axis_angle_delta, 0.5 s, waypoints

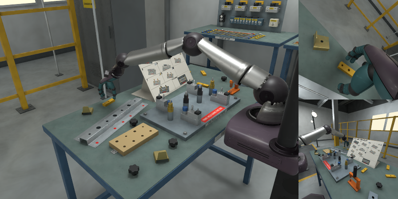R 794 226 52, 0 0 -100, 97 26 0, 63, tips 15 8 124, 24 86 125, 7 86 125, -10 40 66, -21 39 60. Base. Camera -188 854 591, 65 -62 -45, -70 -71 -4

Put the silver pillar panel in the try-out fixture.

position: 0.0 -0.1 0.0; gripper: 6.3; thumb: 0.0 0.0 0.0; index: 0.0 0.0 0.0; middle: 0.0 0.0 0.0; ring: 0.0 0.0 0.0; little: 0.0 0.0 0.0
base: -4.0 1.8 0.0
